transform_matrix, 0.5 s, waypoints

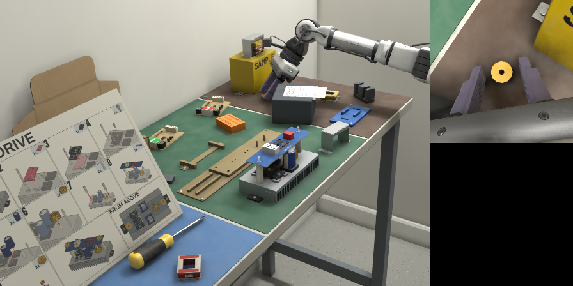R 915 110 21, 23 54 -81, 93 -37 1, 43. Base. Camera -439 995 697, 79 -41 -46, -49 -87 -7
matrix: 0.296 0.928 0.227 0.915 0.753 -0.373 0.542 0.110 0.587 0.011 -0.809 0.021; gripper: 0.043
base: 0.000 0.000 0.000

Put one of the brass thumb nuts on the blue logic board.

matrix: 0.301 0.928 0.220 0.915 0.755 -0.373 0.540 0.111 0.583 0.003 -0.813 0.020; gripper: 0.021
